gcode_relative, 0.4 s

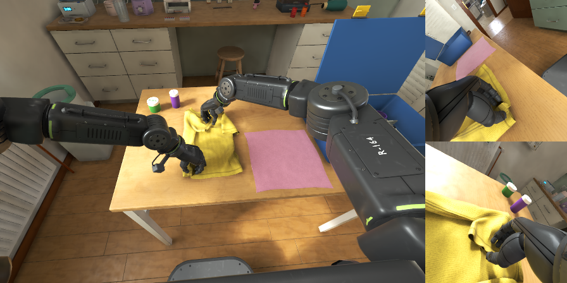R 637 -34 27, -9 -6 -99, 60 79 -11, 17, tips 13 24 105, 18 54 105, 3 54 105, -11 55 102, -23 57 92. L 419 39 24, -1 13 -99, -3 99 13, 19, tips 12 -23 104, 17 -55 105, 3 -55 105, -11 -56 102, -23 -57 92. Base. Camera 130 -5 542, 62 -5 -79, -8 -100 0

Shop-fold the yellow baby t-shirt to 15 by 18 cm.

T1 G91 G1 X-8.5 Y-15.9 Z0.1 A0.0 B0.0 C0.0 S17.5
T2 G91 G1 X-0.4 Y-6.8 Z2.1 A-6.0 B-0.1 C0.0 S19.2
